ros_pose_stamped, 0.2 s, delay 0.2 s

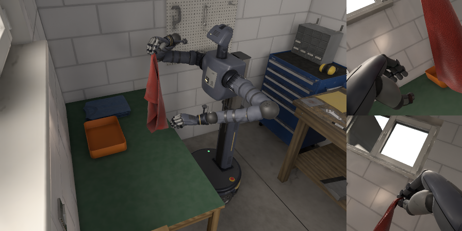R 550 37 818, 72 43 -55, 56 12 82, 0, tips 14 41 124, 22 52 126, 4 44 124, -13 47 122, -27 49 109. L 498 239 438, 58 -39 -72, -73 16 -67, 39, tips 15 -20 124, 21 -73 125, 4 -74 125, -12 -74 122, -27 -76 109. Base. Camera 1007 1296 1333, -35 -74 -58, -91 42 1
right_pose: {position: {x: 0.5498, y: 0.0373, z: 0.8185}, orientation: {x: 0.501, y: 0.724, z: 0.433, w: 0.195}}
right_gripper: {position: 0.0000}
right_thumb: {thumb_x: 0.0144, thumb_y: 0.0413, thumb_z: 0.1242}
right_index: {index_x: 0.0221, index_y: 0.0522, index_z: 0.1262}
right_middle: {middle_x: 0.0043, middle_y: 0.0444, middle_z: 0.1241}
right_ring: {ring_x: -0.0128, ring_y: 0.0472, ring_z: 0.1219}
right_little: {little_x: -0.0272, little_y: 0.0489, little_z: 0.1095}
left_pose: {position: {x: 0.4980, y: 0.2393, z: 0.4376}, orientation: {x: -0.545, y: 0.749, z: -0.353, w: 0.128}}
left_gripper: {position: 0.0386}
left_thumb: {thumb_x: 0.0150, thumb_y: -0.0200, thumb_z: 0.1243}
left_index: {index_x: 0.0208, index_y: -0.0734, index_z: 0.1253}
left_middle: {middle_x: 0.0042, middle_y: -0.0737, middle_z: 0.1255}
left_ring: {ring_x: -0.0122, ring_y: -0.0737, ring_z: 0.1215}
left_little: {little_x: -0.0274, little_y: -0.0759, little_z: 0.1095}
base: {forward: 0.0000, left: 0.0000, turn_left: 0.000}

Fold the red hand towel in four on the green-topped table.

right_pose: {position: {x: 0.5498, y: 0.0369, z: 0.8189}, orientation: {x: 0.501, y: 0.724, z: 0.433, w: 0.195}}
right_thumb: {thumb_x: 0.0189, thumb_y: 0.0732, thumb_z: 0.1077}
right_index: {index_x: 0.0188, index_y: 0.0309, index_z: 0.1170}
right_middle: {middle_x: 0.0050, middle_y: 0.0380, middle_z: 0.1203}
right_ring: {ring_x: -0.0127, ring_y: 0.0478, ring_z: 0.1218}
right_little: {little_x: -0.0271, little_y: 0.0489, little_z: 0.1095}
left_pose: {position: {x: 0.4979, y: 0.2394, z: 0.4376}, orientation: {x: -0.545, y: 0.749, z: -0.353, w: 0.128}}
left_gripper: {position: 0.0387}
left_thumb: {thumb_x: 0.0150, thumb_y: -0.0192, thumb_z: 0.1242}
left_index: {index_x: 0.0208, index_y: -0.0736, index_z: 0.1250}
left_little: {little_x: -0.0273, little_y: -0.0756, little_z: 0.1092}
base: {forward: -0.0002, left: 0.0000, turn_left: 0.000}
